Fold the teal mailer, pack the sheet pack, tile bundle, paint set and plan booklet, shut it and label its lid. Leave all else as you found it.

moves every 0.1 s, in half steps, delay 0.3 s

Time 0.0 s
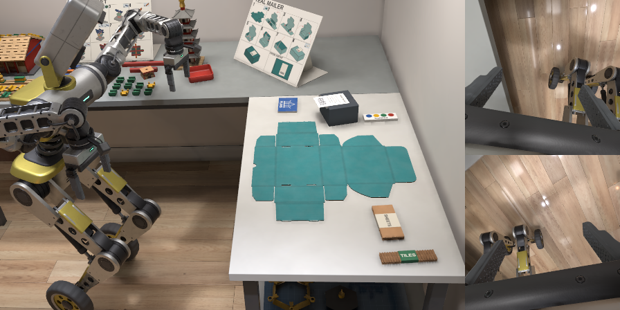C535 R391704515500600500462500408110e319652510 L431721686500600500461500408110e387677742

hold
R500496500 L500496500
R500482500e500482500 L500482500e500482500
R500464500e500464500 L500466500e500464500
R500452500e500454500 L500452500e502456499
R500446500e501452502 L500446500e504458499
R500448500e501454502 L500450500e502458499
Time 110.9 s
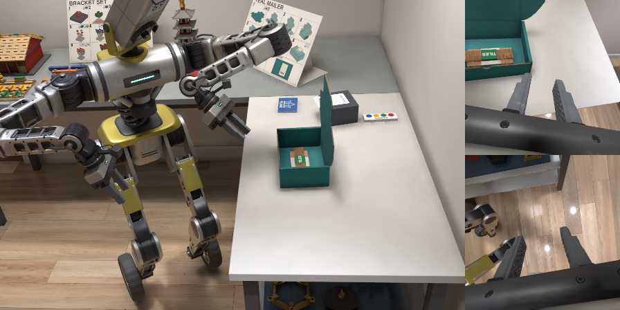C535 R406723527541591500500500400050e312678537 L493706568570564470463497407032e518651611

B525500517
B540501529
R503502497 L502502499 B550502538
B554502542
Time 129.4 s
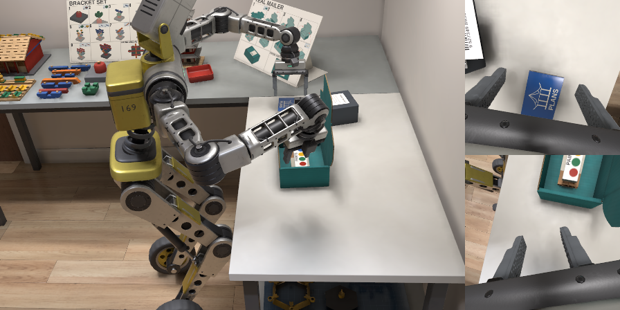C535 R527708536484591538592500538050e470673488 L535735676498598479401500512100e473674721

hold
hold
hold
hold
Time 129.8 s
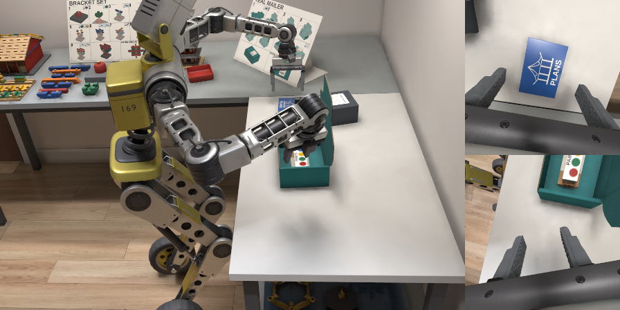C535 R527708536484591538592500538050e470673488 L534738689498598479401500512100e468676725

L500528496
L499554492
L498564490
L499554492
L499540496
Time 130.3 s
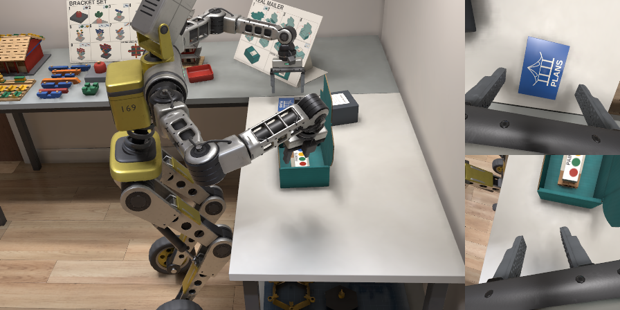C535 R527708536484591538592500538050e470673488 L534742688498598480401500512100e468677725

L499524498
L501512497
Le504494499
L500500500
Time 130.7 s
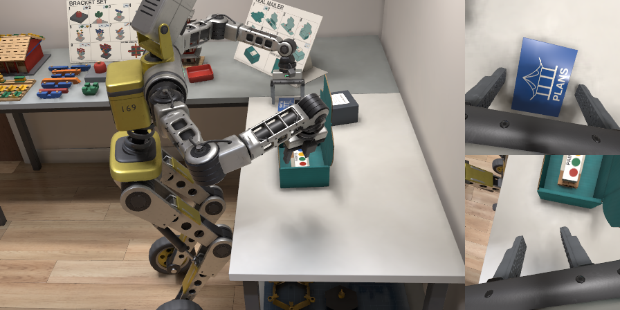C535 R527708536484591538592500538050e470673488 L533752687498598480401500512100e469682723

L501498502500500500470
hold
L500500500
hold
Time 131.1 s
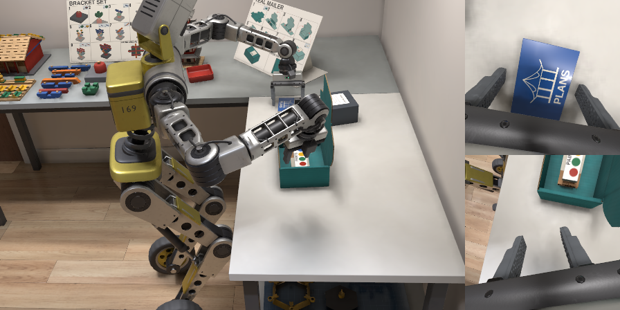C535 R527708536484591538592500538050e470674488 L534753687498598480401500512100e470682723

L500498500
L500488500500500500496
L500474500
L500450500
L500436500
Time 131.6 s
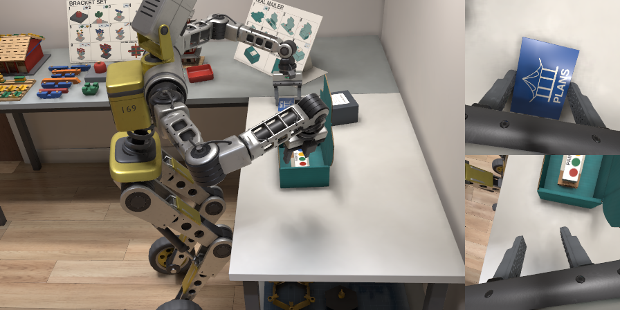C535 R527708536484591538592500538050e470674488 L534753687498598480401500512073e470682723

L500454500
hold
L500500500
hold
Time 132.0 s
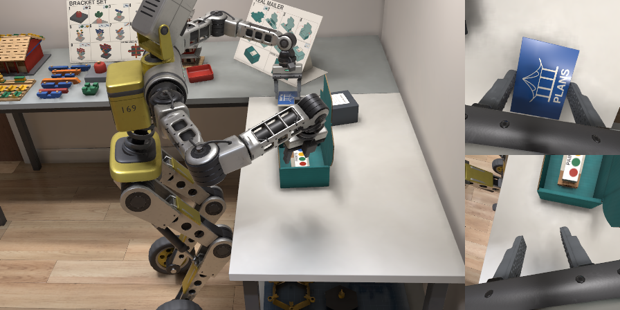C535 R527708536484591538592500538050e470674488 L534744687498598480401501512073e469678724

L500498496
L506484476
L510468449
L508462422e534478472
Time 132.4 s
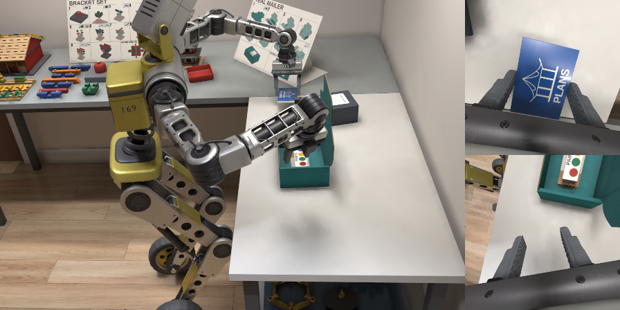C535 R527708536484591538592500538050e470674488 L534742687498598480401500512073e468677724

L503466402
L493470393
L480474390
L472474391498498501500
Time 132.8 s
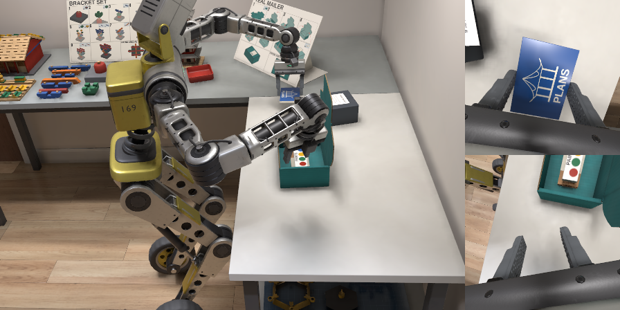C535 R527708536484591538592500538050e470673488 L535735674498598480401500512073e473675721

L470478389498496501500e531482460
L470482389500496500500
L470486389500496500500
L476488385498496501500
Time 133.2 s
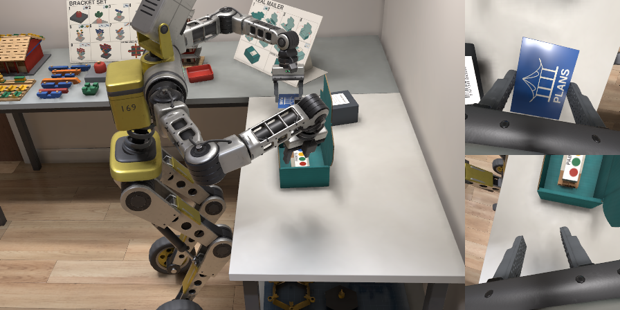C535 R527708536484591538592500538050e470673488 L531730651498598479401500511073e480672714

L484492384498496501500e541490419
L496496386500496500500
L508498389500496500500
L523504388498496501500
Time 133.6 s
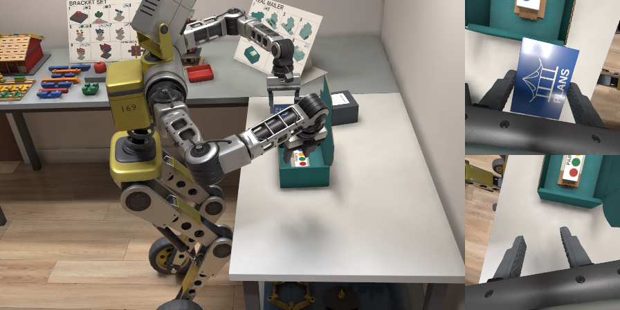C535 R527708536484591538592500538050e470673488 L526727627498598479400500508073e488670702

L532508389499496498500
L539516397499496498500e512510383
L542526410
L529548448
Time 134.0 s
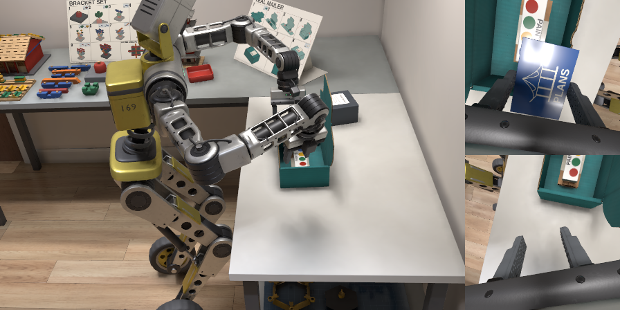C535 R527708536484591538592500538050e470673488 L528727602498598479400499505073e495670681

L512566482
L505560502
L501542504
L501522502
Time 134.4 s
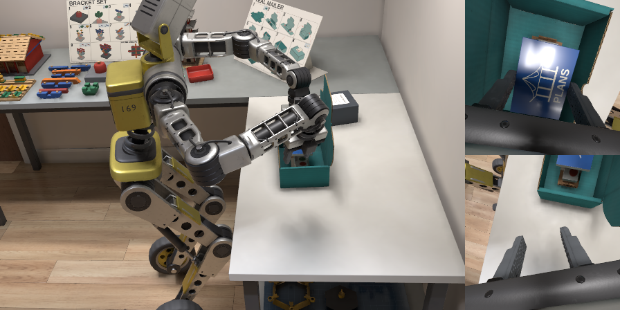C535 R527708536484591538592500538050e470673488 L535735587499598479400500504073e497674659

L501512502500500500517
hold
hold
hold
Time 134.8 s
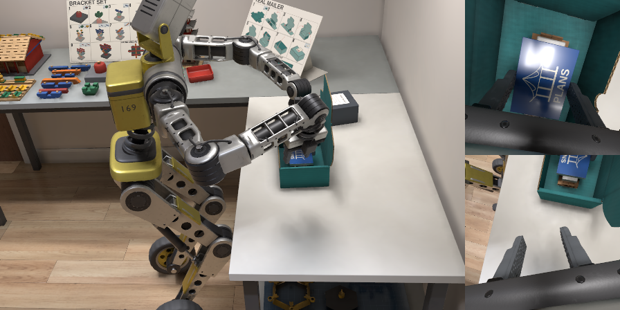C535 R527708536484591538592500538050e470673488 L535743587499598479400500504073e496680659

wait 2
L500486500
L500470500
L500450500e503464501
Re500496500 L494438507e503460512
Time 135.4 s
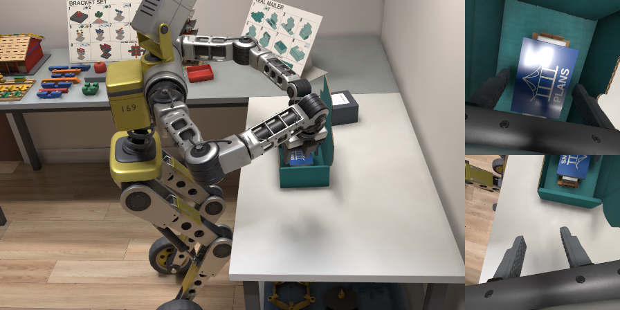C535 R527708536484591538592500538050e470673488 L535743587499598479400500504090e496680659

L472442539e503460557
Re500504500 L450456575
L449464600
L459466609
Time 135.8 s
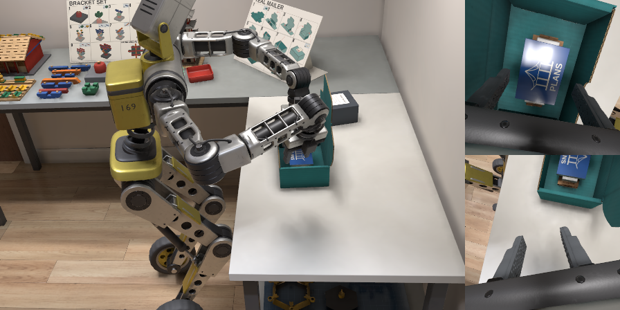C535 R527708536484591538592500538050e470673488 L534732588500598479400500504090e497674660

L476466615
L495458618
L510454614
L520452612
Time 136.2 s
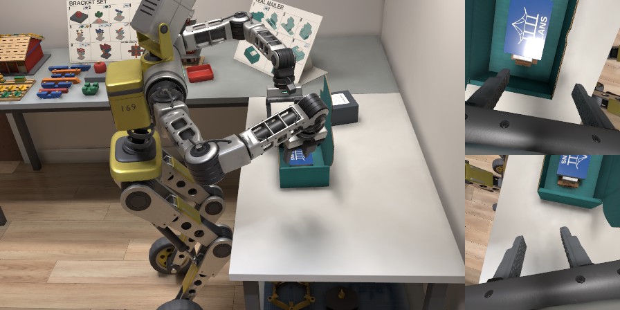C535 R527708536484591538592500538050e470673488 L525724609500598479400501504090e495667683

L522454612
L518460607e459482559
L509472589e464484546
L502484566e473496534
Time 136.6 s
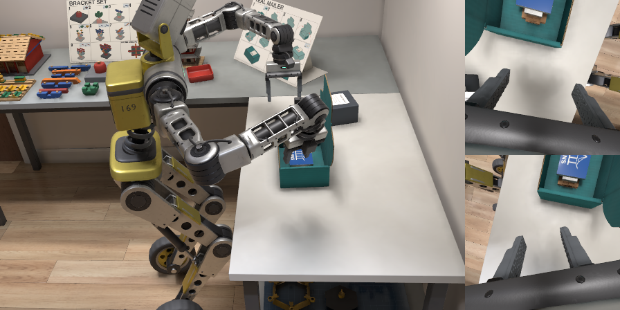C535 R527708536484591538592500538050e470673488 L527714634500598479400500504090e487664702

L499492535
hold
hold
hold
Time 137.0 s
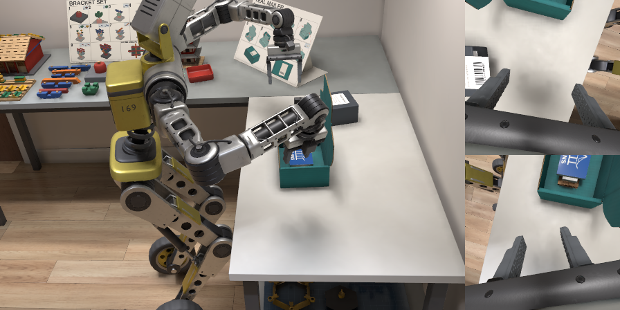C535 R527708536484591538592500538050e470673488 L528709651499598479400500504090e479662713

B500500499
B496500489
B489500472
R497500497 B482501454
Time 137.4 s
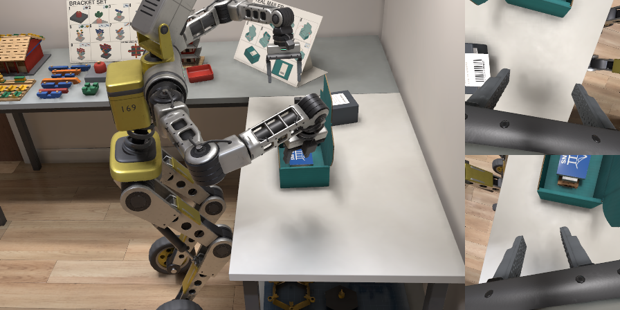C535 R527708536484591538592500538050e470673488 L528709651499598479400500504090e478662714

L499498496 B478501445
L499500498 B479501446
R500500500 B484501457
B491500475
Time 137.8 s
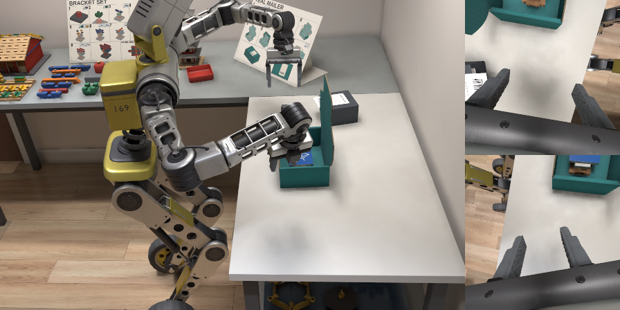C535 R514708525488591539596500529050e457673484 L527709640497598479401500513090e482662708

hold
R503500503 L501502504
hold
L500500500
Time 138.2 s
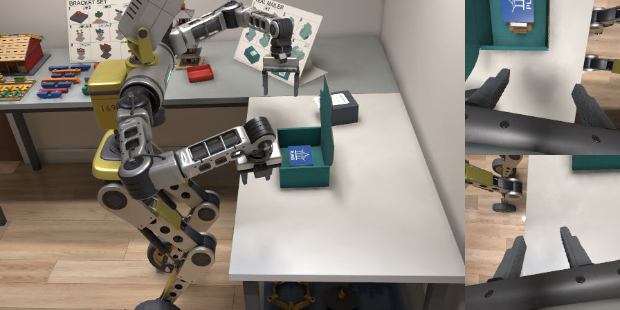C535 R498708515493591540598500519050e433673479 L523709627495598480403500524090e487662699

hold
hold
hold
R528496517496502500500 L517494504497498499495
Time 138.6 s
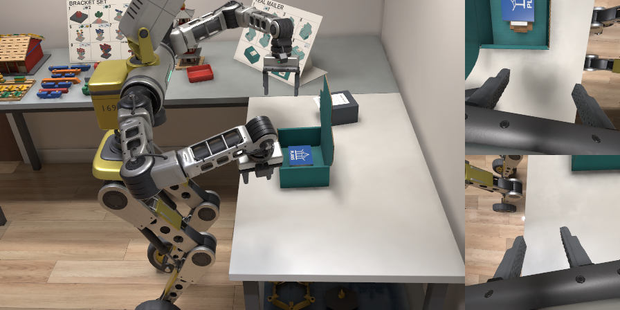C535 R499708515492591540598500519050e434673479 L524709627495598480403500524090e487662699

R559490535493506498496 L535486508494496500485
R586484550489510500500 L548482513490492502500
R598480554485514500500 L553478516487490501484
R604474556481516497500 L559472518483486500500
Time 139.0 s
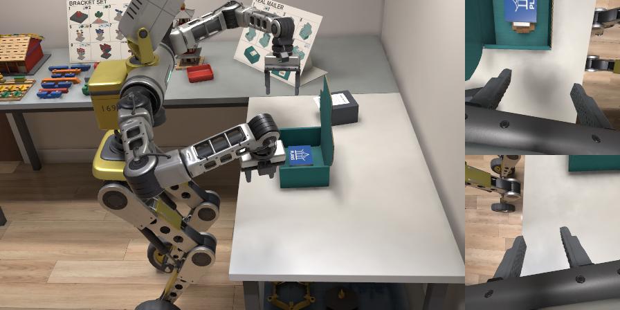C535 R503707518493592538598500518050e436673480 L526708628496598478403501523075e487662699

R604468556481516497495e600470564 L562470521479484502487
R604462556481516497500e596460576 L565474518479484502500
R606460557481516497500 L568482514481486501494
R606468557485514495500 L563492508486490501500
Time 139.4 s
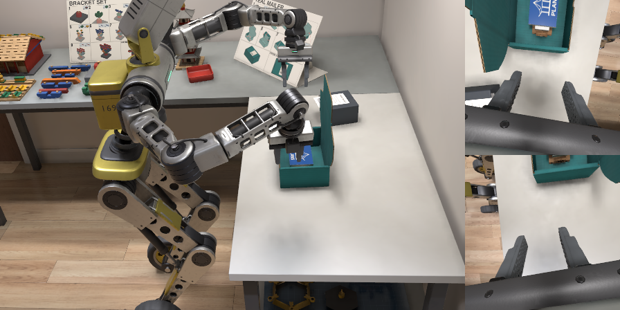C535 R523703529497596529600501508041e457671489 L538702631497595468401502514047e488663698

R599480556490510495500 L553498503490494502500e515498466
R571508543493506498500 L540506497496496500500
R539528528 L531510492
R517528511499500498500 L517510493
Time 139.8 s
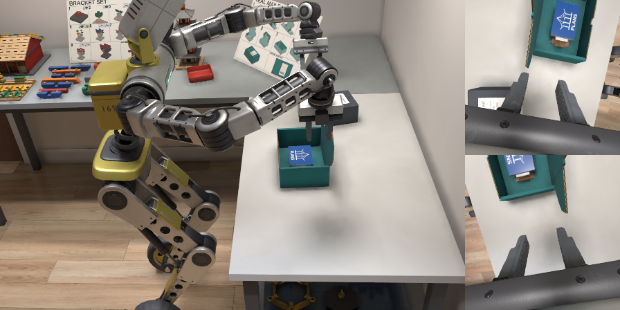C535 R545695542501598518600499498041e477663508 L551699634499590456400501505040e490665694

hold
L500500500
hold
R500504500 L501506497
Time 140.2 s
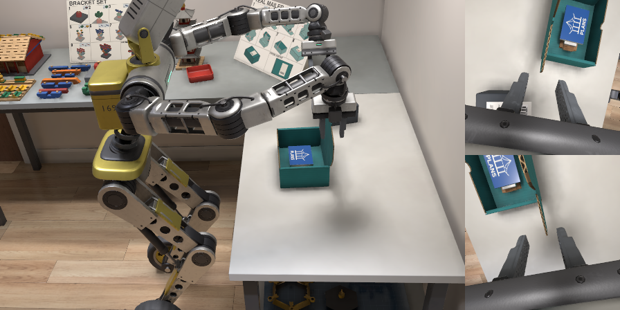C535 R553700547502599515600499496041e485663520 L557701633499589455400501504040e492665688

R501530504 L501528487
R504554509501500502500 L501550474501500502500
R506556509 L501552474
R503538507501500502460 L500536483500498500460
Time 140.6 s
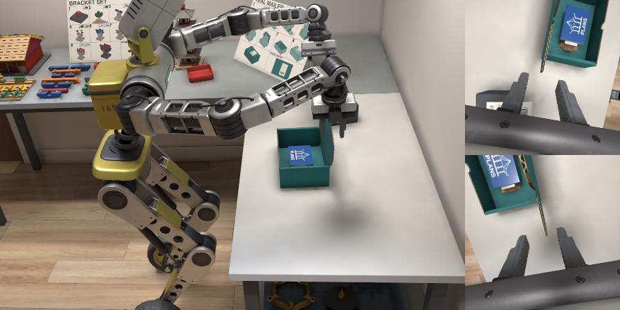C535 R553700547502599515600498496041e485663520 L557702633500589455400502504040e492665688

R499518503500500500500 L499516492
R498506501 L499504498500500500500
L500500500
R500502500500502500500 L498500501500498500500
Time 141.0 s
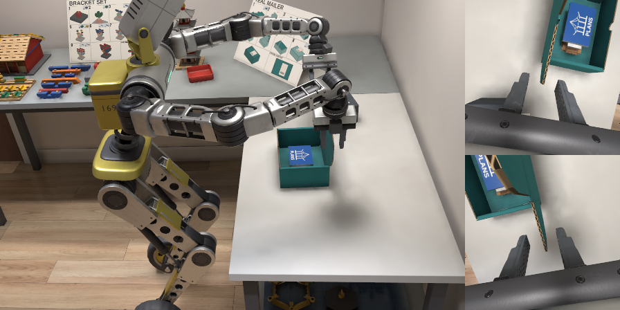C535 R554710549501599516600500496023e485668519 L557711628499589455400501503022e493670686

R494502500500518500500 L491500499500482500500
R486502501500536500500 L482500498500464500500
R478502504500552500500e479498463 L473500496500448500500e471486563
R473502508500566500500 L464500490500436500500e471478558
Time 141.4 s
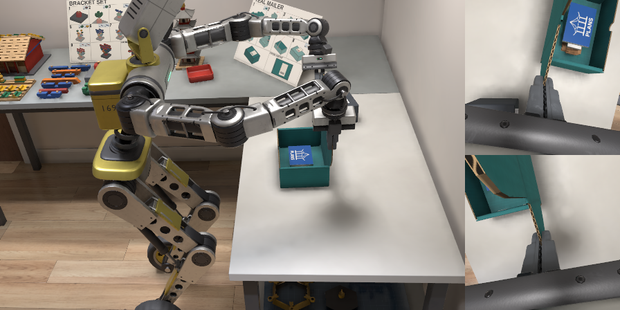C535 R553710549502599516600499495002e485669519 L556711628500589455400501501002e493670686

R472502515500574500500 L462500485498426501500e474472544
R473502519501580502500 L462500479499422503500
R475500525501582502500 L465500471499420503500
R479500528501582502500 L468500467499420503500
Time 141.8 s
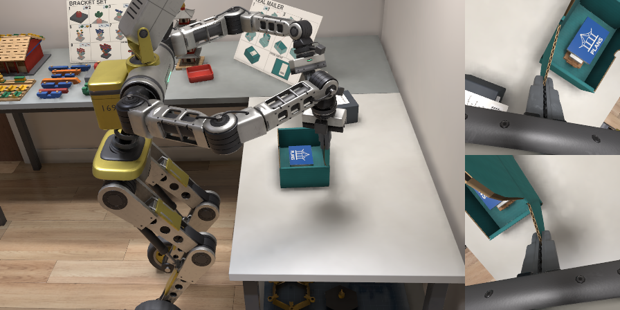C535 R548710550509599514589499455002e481669512 L550711627519589458408501461002e488668698

R479502530502580499500e500492500 L472502462499420498500
R480504531502578495500e501488502 L474504461499420496500
R480506531503572490500 L477506462496428491500
R481510529505562485500 L477510468494438485500
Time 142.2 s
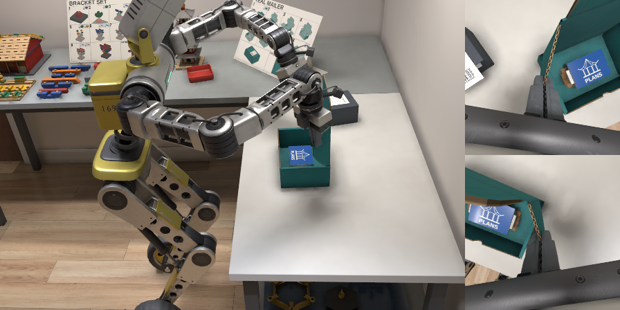C535 R543710555515599508549499413002e478669508 L543711621539589475445501417002e487661699

R478514521506546476500 L477516475494454479500
R476518516504534471500 L476522482494466472500
R471524509502522463500 L472528489494480464500
R469530503500510457500 L471534496497490458500
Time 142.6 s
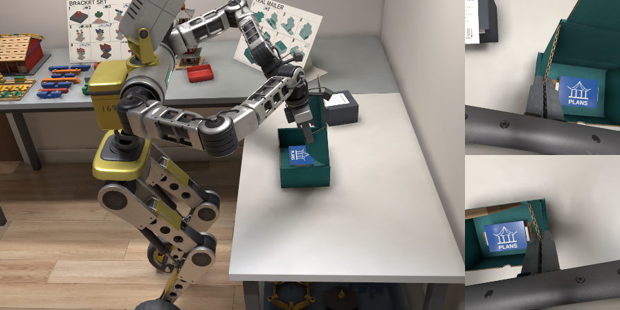C535 R539712561527596500501499400002e478667508 L538713614555583496492501400002e491656687

R470536499498500456500 L472538500500500455500e512526470
R473538498496496457500 L476540505501504454500e512530465
R478536498495494459500 L483538505502506461500
R483530496494492468500 L487532505504506466500
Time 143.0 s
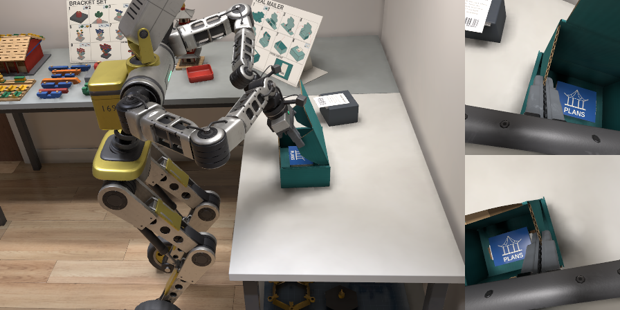C535 R533717563553585496489503401002e473671501 L532719612577564501504497400002e494659680

R490518497495494481500 L493520503503504480500
hold
hold
hold
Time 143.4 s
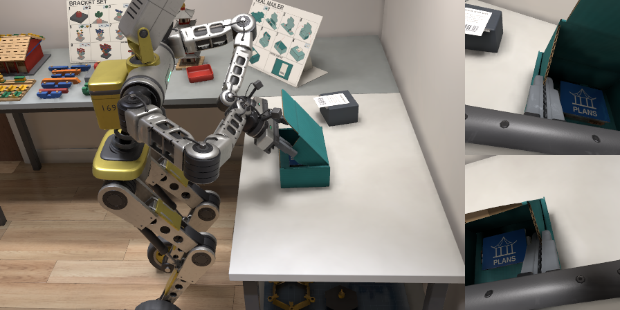C535 R529724562575566497495501400002e467678496 L528727613592540498498499400002e496666674

R501500502501500502511
hold
R502500499500500500500
hold
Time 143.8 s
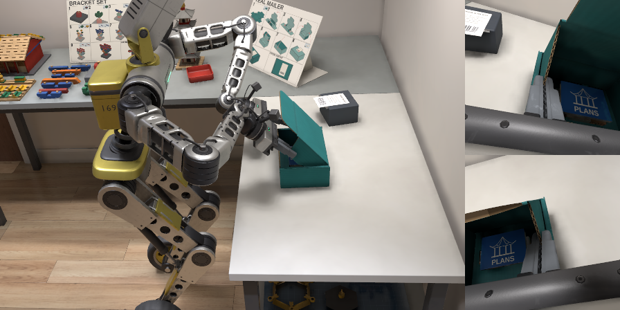C535 R528724562576565497495501400004e466679495 L528727613592539498498499400002e496668673

R491494499
R471482498
R460478490501500504500
R464486473500500511500
R468478463492492518507
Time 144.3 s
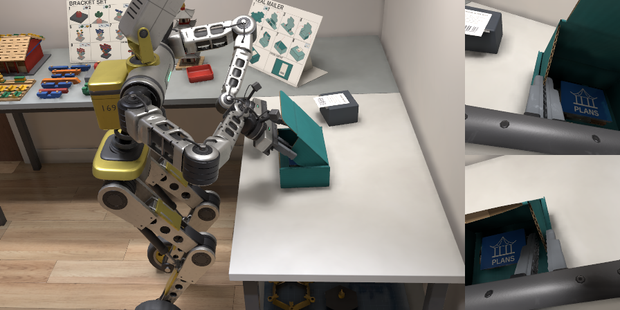C535 R528724562575566497495501400013e466679495 L528727613592539498498499400002e496668673

R463448465476474527500
R462420479464458529508e473434487
R469406497461448532500
R484404513461444532507
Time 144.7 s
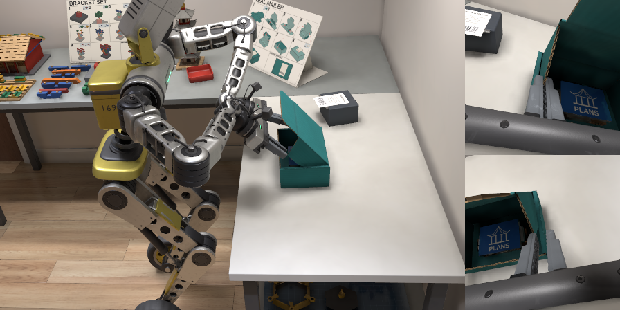C535 R520719558570571497498499400020e460676490 L528727613592539498498499400002e496668673

R503408529464440534500
R522418541468440534508
R539434549472438532500
R552454557476436531507
